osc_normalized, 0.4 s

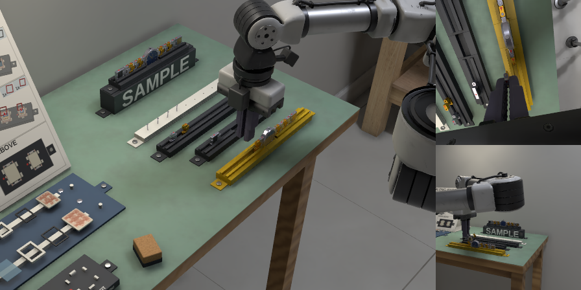R 571 -128 885, 1 -2 -100, -97 24 -1, 5. Camera 227 855 1688, 29 -72 -63, -90 -42 7

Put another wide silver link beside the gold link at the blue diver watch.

[-0.051, 0.030, -0.048, 0.000, 0.000, 0.000, 1.00]
